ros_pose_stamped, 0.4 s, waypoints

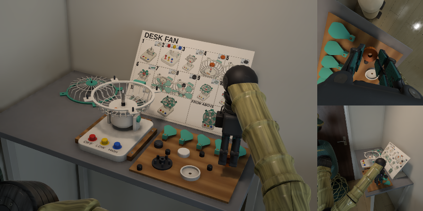R 526 -586 891, 0 0 -100, -100 -6 0, 39. Camera -397 -619 1543, 84 22 -49, 28 -96 4
pose: {position: {x: 0.5255, y: -0.5858, z: 0.8909}, orientation: {x: -0.726, y: 0.687, z: 0.001, w: 0.001}}
gripper: {position: 0.0388}

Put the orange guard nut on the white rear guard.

pose: {position: {x: 0.5511, y: -0.5080, z: 0.9555}, orientation: {x: -0.856, y: 0.517, z: 0.000, w: 0.000}}
gripper: {position: 0.0289}
